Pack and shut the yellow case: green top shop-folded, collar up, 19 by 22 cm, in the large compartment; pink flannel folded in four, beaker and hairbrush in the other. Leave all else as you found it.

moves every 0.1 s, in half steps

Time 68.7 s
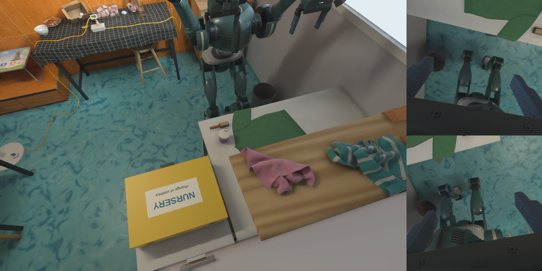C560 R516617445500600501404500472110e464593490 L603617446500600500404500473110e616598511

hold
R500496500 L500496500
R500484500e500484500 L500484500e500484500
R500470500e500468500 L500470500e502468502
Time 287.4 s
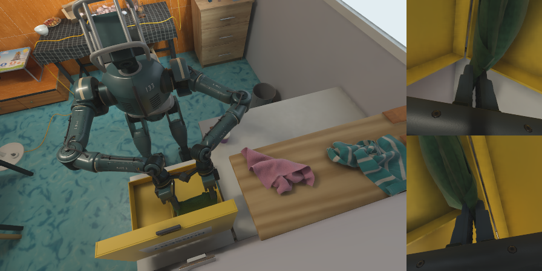C560 R467699281531579448516441421006e375652319 L503701291521581445484558580006e536656382

hold
hold
hold
hold
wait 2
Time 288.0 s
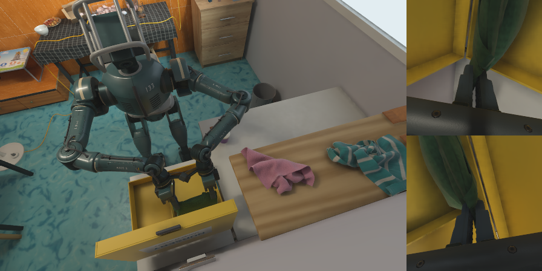C560 R467699281531579448516441421006e375652319 L503701291521581445484558580006e536656382

hold
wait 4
R505500481495500497500 L505500481493500497500
R509500464491502493500 L511500464489502492500
R507504469489502492500 L509504468489502492500
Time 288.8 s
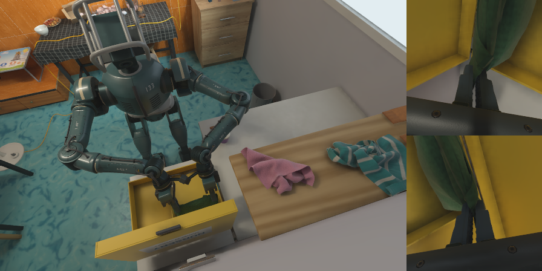C560 R468700278533577445514439422006e376653319 L504701287523578442486562578006e535657381

R506504483487502494500 L505504481489502494500
R500510498492500499500 L502508498
R498516510499498504500 L498516510499500504500
R495524519503500508500 L495524519501498508500
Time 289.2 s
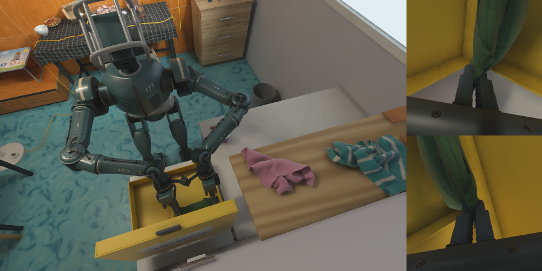C560 R469702276534574441513435426006e376655318 L505703286523575438487565575006e535659381

R494528525503500508500 L494530525503500508500
R490532530505500509500 L492532529505500509500
R489532532510500511500 L491532534510498511500
R491534536512498510500 L489532536512498510500
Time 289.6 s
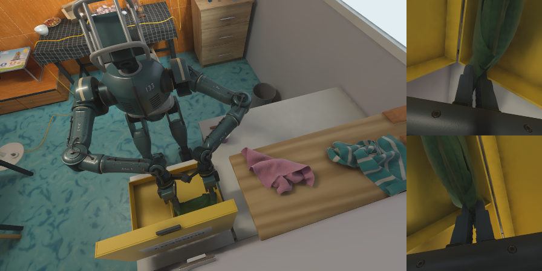C560 R467709283528579445518439422006e377657319 L503710292518579442482561577006e537662385

R491536538512498510500e502504502 L489536538512500510500
R489538538512500510500e504506501 L489540538512500510500
R489540538512500510500e508510501 L489542536512500510500
R489544536514500512500 L491542536514500510500
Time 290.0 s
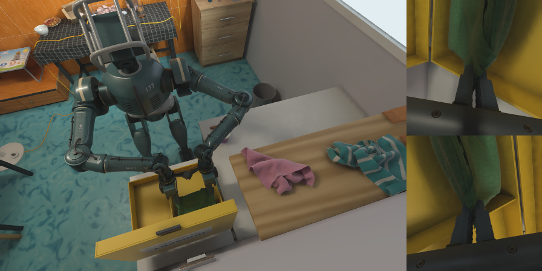C560 R465717291522585453522448417006e378659319 L500718300512585449478552582006e539664388

R491542534514500512500 L491542534514500510500
R491538532513498508500 L490538530513498508500e503504506
R490536528511498504500 L492536527513498506500
R491532524510500502500 L494530525511500504500
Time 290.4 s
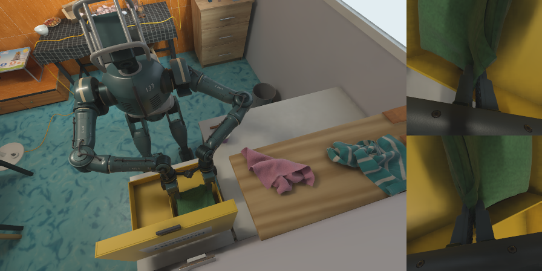C560 R462726298517591461526458413006e379663319 L498727307507591458474542587006e540666390

R493530523513500504500 L494532525512500502500
R495528521513500504500 L495528521512500502500
R494526517510500502500 L494524517513500504500
R498514510506500501500 L498514510
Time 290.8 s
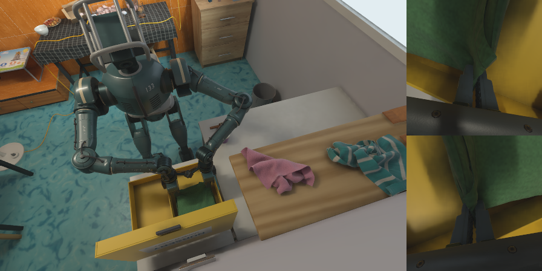C560 R461732302515594469527466410006e379666319 L497733312504594467473533590006e539668390

L498504502
R500500500
hold
L500500500
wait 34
R497504509 L497504509
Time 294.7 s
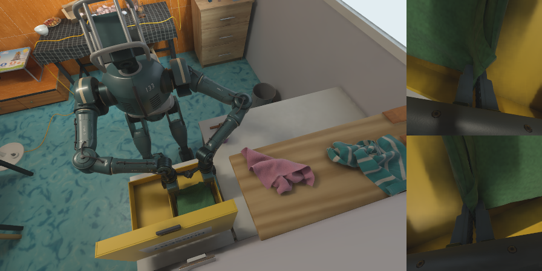C560 R461733303515594470527467410006e379667319 L497734312504594467473533591006e539668390

R494506515 L496506515498500500500
R494506515498500500500 L496506515
R497504509498500500510 L498504510498500498510
R499504504
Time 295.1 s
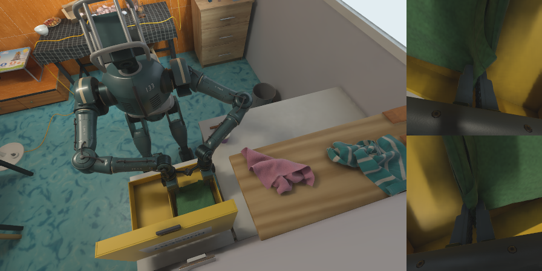C560 R460734305515594469527466410012e378667319 L496735315505594466473534590008e540669391

R500502502500500500500
R500500500
hold
hold
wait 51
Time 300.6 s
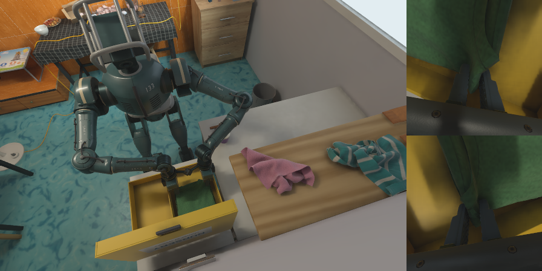C560 R460734306515594469527466410016e378667319 L496735315505594466473534590016e540669391

R496500515 L496500515
R492498527 L492498527
R491496532 L491498532
R491496532e498488498 L491496532
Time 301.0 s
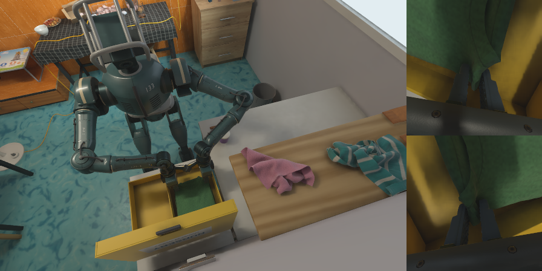C560 R459733310515594469527466410016e377667319 L495735320505594466473534590016e541669394

R493494531502500500500e498488498 L491496532502500502500
R492492529504500501500 L492494529504500501500
R494492525504500501500 L492492526506500501500
R495488519504500501500 L495486519
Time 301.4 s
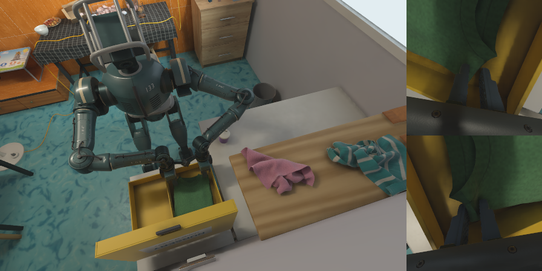C560 R457732317514595471527468409016e377665319 L493733326504595468473532591016e543668397

R496476513506500501500 L496476513504500501500
R499464506507500503500 L499466506507500503500
R498456502507500503500 L498456502509500503500
R500448500506500501500 L500448500506500501500e499474494
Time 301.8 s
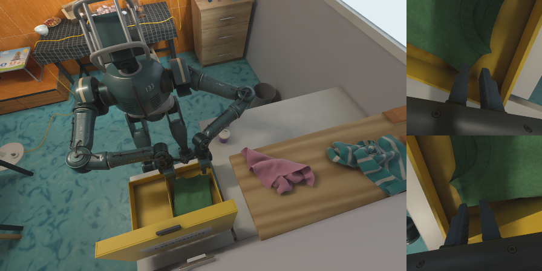C560 R456725319513596475528472408016e376662318 L492726328503596472473527592016e543665397

R500446498 L499446496504500501500e499474494
R501450494502502502500 L501450496e497476492
R504450489502500502500 L503450491502500500500
R506448485502500500500 L504448485502500500500
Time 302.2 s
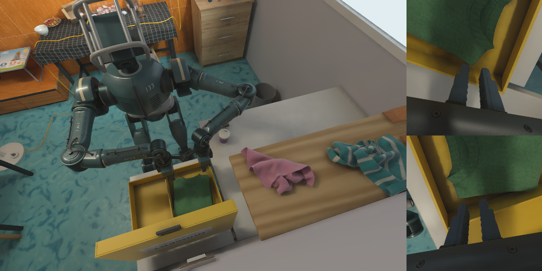C560 R457713317512597477528475407016e376656318 L493714327502597474473525593016e543660396

R506446483502500500500 L505446481
R505450481 L505450479
R504470487 L504470487
L501490496
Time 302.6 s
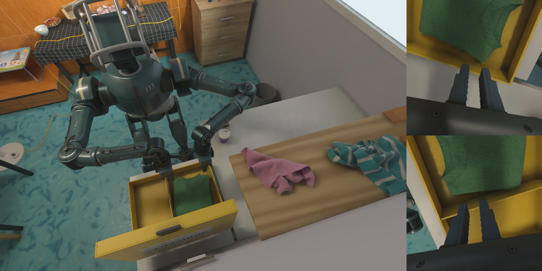C560 R458703314512597478528476407016e376652319 L494704323502597475473524593016e542656394

R500500500
hold
R498496500500502500500 L500498502
R496468499501510492500 L503484510498502502500
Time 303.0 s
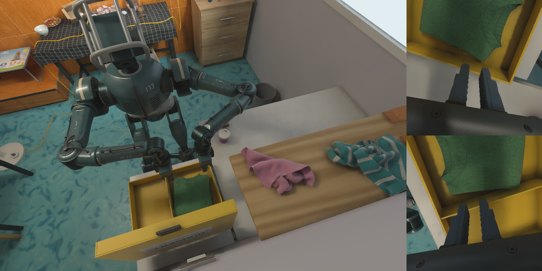C560 R458702314513597478526476407016e376652319 L494704323502597475473525593016e542656394

R495440497501518482500 L507466519497502505503
R496428499503520477500e467470499 L505460523495502505500
R496428499503520477503 L507462521495502505500
R498428498503520479500 L509466521497502507500
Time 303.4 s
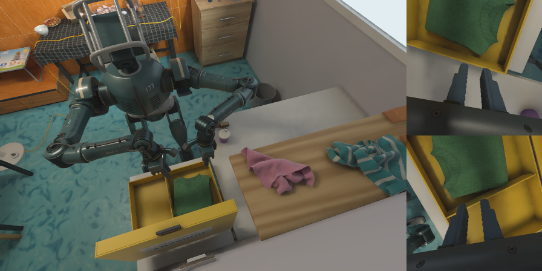C560 R456686314525594477507474404019e369646318 L495695328498596471473527592019e545654400

R500428498503520479500 L509466521497502507500
R500428498503520477500 L511470521495502505500
R500430498501522478503 L511474519495504505504
R501432496501522480500 L511478519497504505500
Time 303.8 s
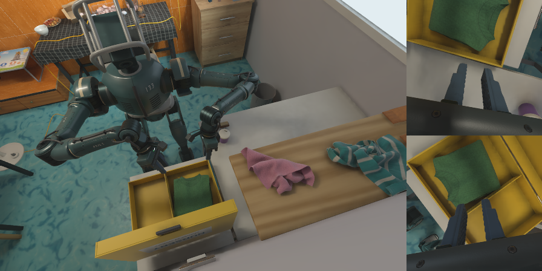C560 R456670313536589473487476404022e364642319 L498689333493594468474529592023e547653408

R505430493503520479500 L513478516497502505500
R511430490503520477500e493474507 L513480516495502505500
R515432490501520478504 L515480516495502505504
R518432487501520480500 L515480518495502505500
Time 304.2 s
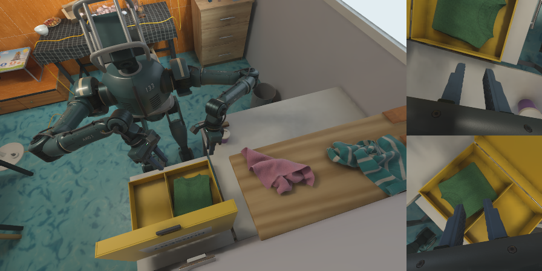C560 R459655311546583468469481407026e363636320 L501684336489593464475532591027e548654415

R522432483503520479500 L515482516495502505503
R525432480503520477500 L515486516495502505500
R529432479501520478504 L515486516495502505500
R533432477501522478500 L516488516497502507500
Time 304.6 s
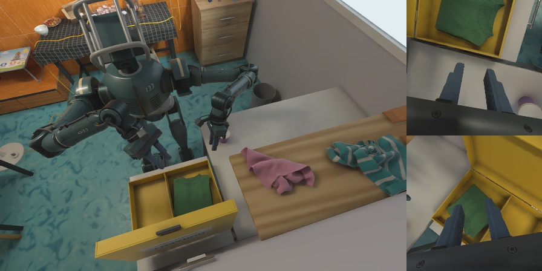C560 R465640307554575462452490413030e367632322 L504680340485591461475535590030e549654422

R535432475501522478500e526470514 L518490513497502507505
R537434474501520480500e529470516 L518492513495502505500
R535438477501518480500e531474516 L516494512494502503500
R522464485502512488500 L511498508498502502500
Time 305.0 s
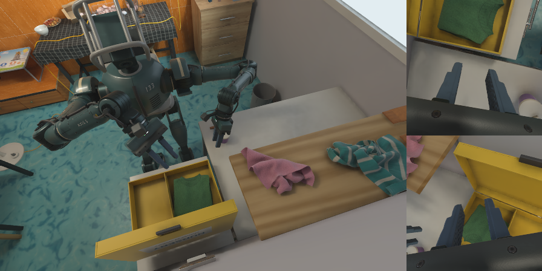C560 R472627302558568455440499420030e373625325 L508679343481589458475537590035e549655430

hold
R500498498
R498498500498500498500
hold
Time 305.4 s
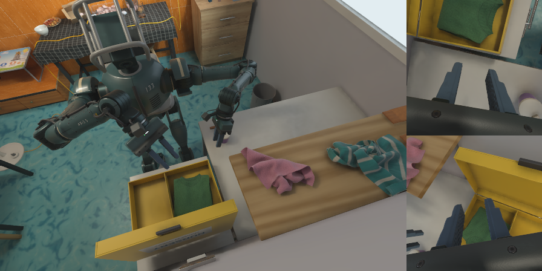C560 R473625301559567454438500421030e374625326 L508679343481589459475536590035e549655430

R500502500
B499500501
B499500509
B500500525
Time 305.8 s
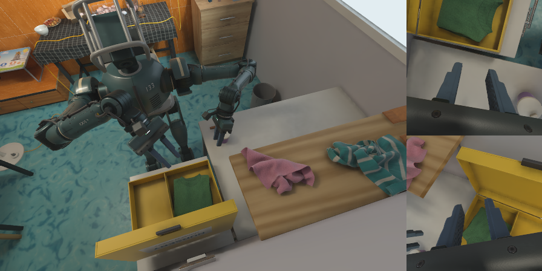C560 R475626303560567455440500420030e375625326 L509679345482589458473536589035e549655432

B501500542
B500500555
B500500562
B500500564
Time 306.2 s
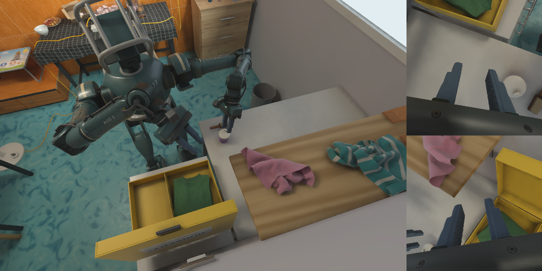C560 R495626315566567466455500411030e391625321 L522679363489589456458536583035e546655453

B500500561
B500500552
B500500538
B500500522
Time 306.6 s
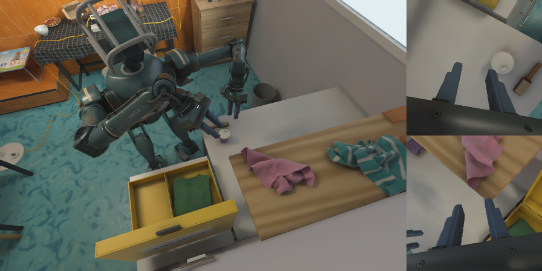C560 R509626328570567476468500405030e407625319 L529679379496589454447537576035e539655474

hold
hold
hold
hold
hold
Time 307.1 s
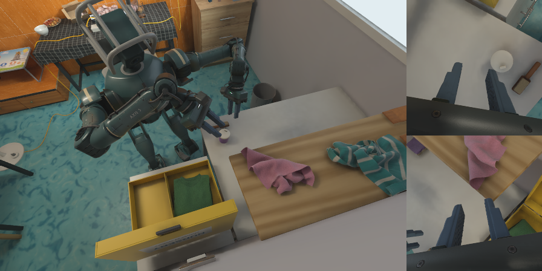C560 R510626328571567476468500405030e409625318 L529679379496589454446536576035e538655475

R508522501496500488500
R516544500493502479497
R520550499490502475500
R520546501490500473497
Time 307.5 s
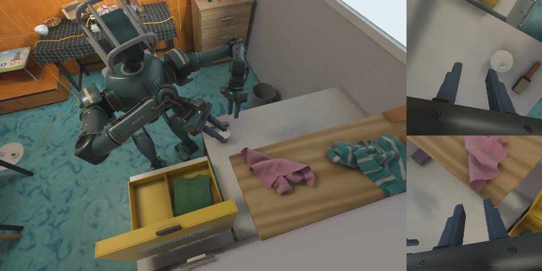C560 R513633328578556472467500406027e406631314 L529679379496589455446536576035e538655475

R520542501490500475500
R522536497493500477500
R524530496493498481500
R525528494496500486500
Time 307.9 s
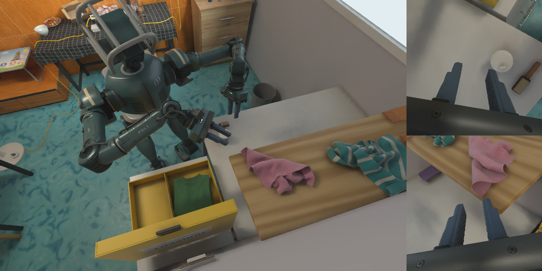C560 R518641328587539470467500405026e405640311 L529679379496589455446536576035e538655475

R529526492496500488500
R531524491496500488496e514522502
R530520487496500488500
R530514487497500490500
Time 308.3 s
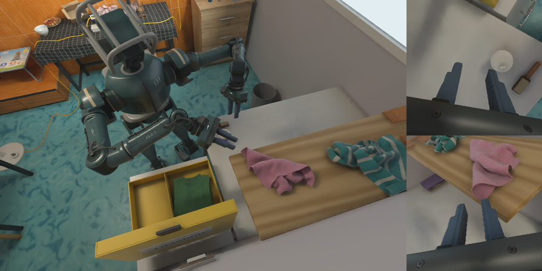C560 R524646326590530469467500406022e408646311 L529679379496589454446536576035e538655475

R519510491497500494500
hold
hold
hold
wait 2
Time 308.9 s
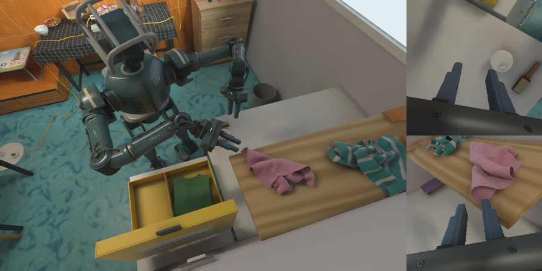C560 R527647325591528468467500406022e410648311 L529679379496589455446536576035e538655475

R510498497
R521496493
R527496492
R527498490
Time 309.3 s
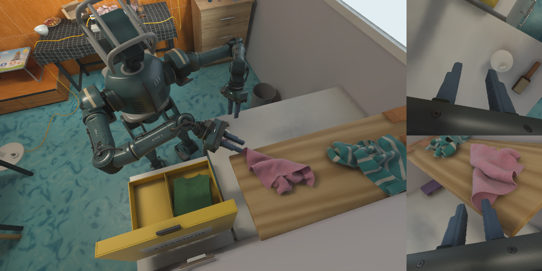C560 R531647323591528468467500406022e412647313 L529679380496589455446536576035e538655475

R527500490
R529504488
R533504489
R531504489
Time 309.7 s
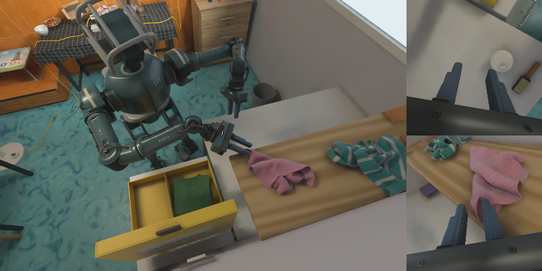C560 R537647321591528468467500406022e417648316 L529679379496589455446536576035e538655475

R519502493
hold
hold
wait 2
R500500500500500500478
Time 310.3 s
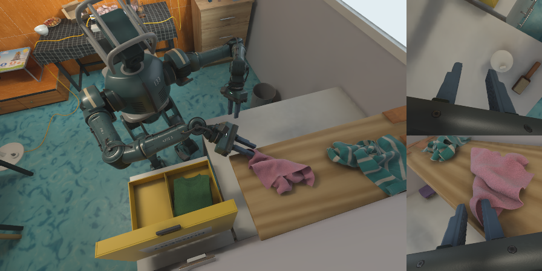C560 R540647320591528468467500406022e419648317 L529679379496589455446536576035e538655475

hold
hold
hold
hold
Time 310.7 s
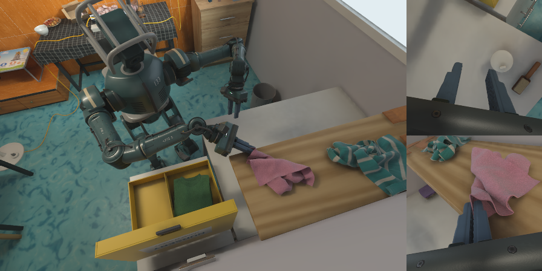C560 R540647320591528468467500406002e419648317 L529679379496589455446536576035e538655475

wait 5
R502502500
hold
hold
hold
R496482501501498504500e498478502
R492462503503496508500e497464505
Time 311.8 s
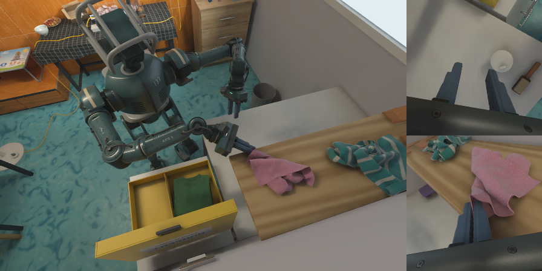C560 R540646320591529469468500405002e419646317 L529679379496589455446536576035e538655475

R488450504503496508500e495462505
R487450506503496508500e495462507
R484450504503496510500
R481448507503496510500
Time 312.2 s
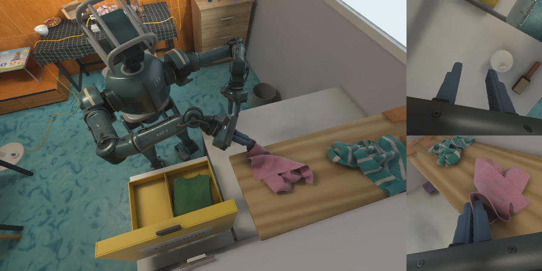C560 R537635321589535473471500404002e418638319 L529679379496589455446536576035e538655475

R477442509501494510500
R475436508501492510500
R469430511504490512500
R464426513504490512500
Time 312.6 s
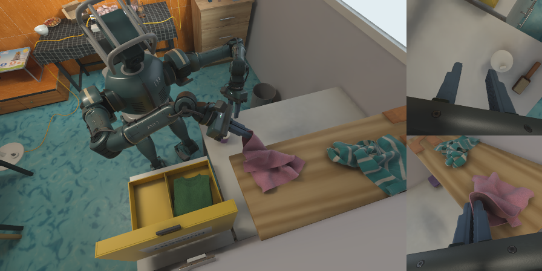C560 R531621323588543479477500403002e416630321 L529679379496589454446536576035e538655475

R460428514501492510500
R458436514501492510500
R453452511504492512500e481466507
R451466511504490512500e476474500
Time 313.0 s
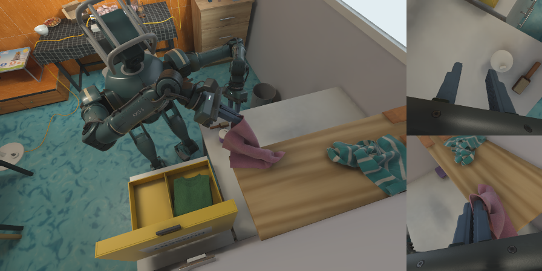C560 R521607327585551485483500401002e413622323 L529679379496589454446536576035e538655475

R451482509501490510500
R449494510501492510500
R443498509501492510500
R437498509501490508500
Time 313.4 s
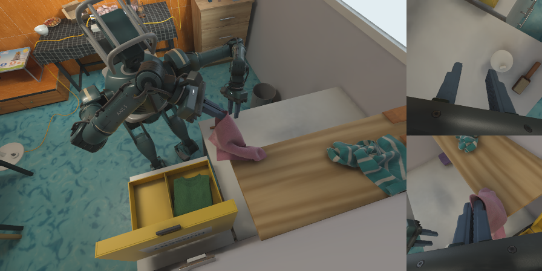C560 R509605329582557491490500401002e406620320 L529679379496589455446536576035e538655475

R434500508501490508500
R436500503501490510500
R437500499501490510500
R439500497501490510500
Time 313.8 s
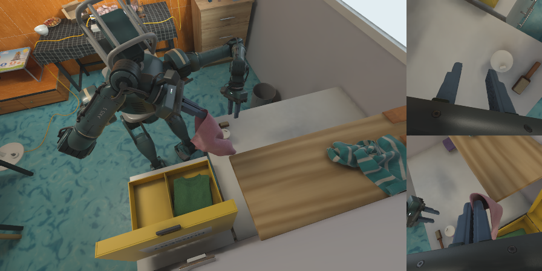C560 R495605330578562498497500400002e398621315 L529679380496589454446536576035e538655475

R441502495501492508500e461502485
R442504492499492506500e459504486
R442508490499490506500e461510484
R444514490501490508500
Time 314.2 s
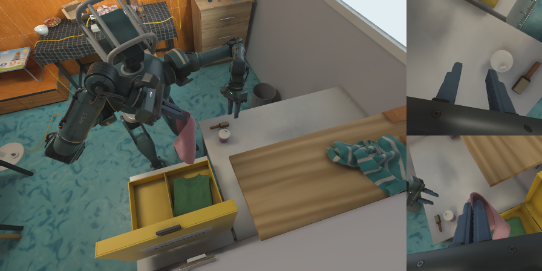C560 R481606328575566502504499400002e389623312 L529679380496589454446536576035e538655475

R444518488501490508500
R444518488499492506500
R443520486499492506500
R448522488501492506500
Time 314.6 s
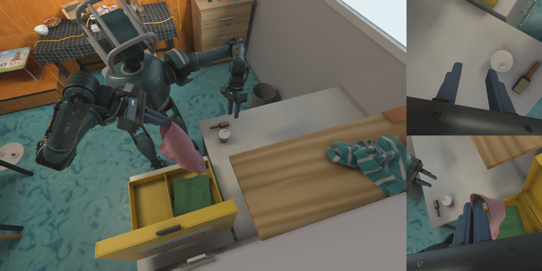C560 R469610325571570507510500401002e381628308 L529679380496589454446536576035e538655475

R469514493501494504500
hold
R500500502
hold
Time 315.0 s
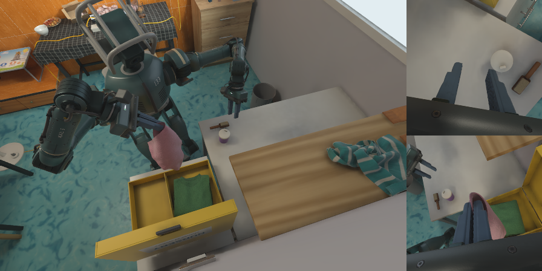C560 R465612324570571509513500401002e378629307 L529679380496589454446536576035e538655475

hold
hold
hold
hold
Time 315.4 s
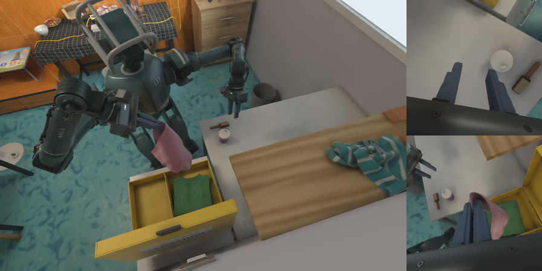C560 R465612324570571509513500401002e378629307 L529679379496589455446536576035e538655475

hold
hold
hold
hold
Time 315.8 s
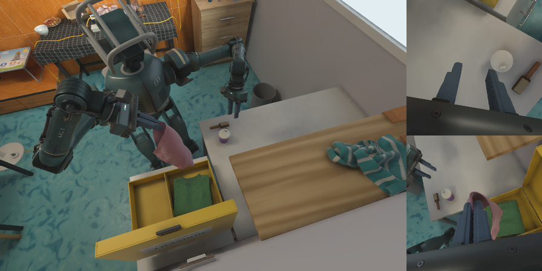C560 R465612324570571509513500401002e378629307 L529679379496589455446536576035e538655475

hold
hold
hold
hold
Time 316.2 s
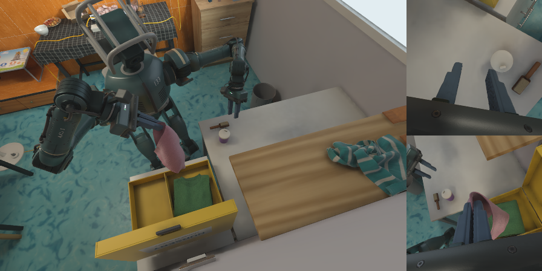C560 R465612324570571509513500401002e378629307 L529679379496589455446536576035e538655475

hold
hold
hold
hold
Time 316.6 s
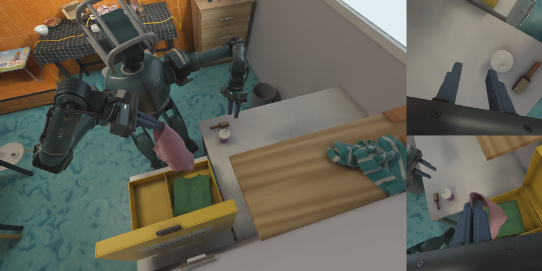C560 R465612324570571509513500401002e378629307 L529679379496589455446536576035e538655475

hold
hold
hold
hold
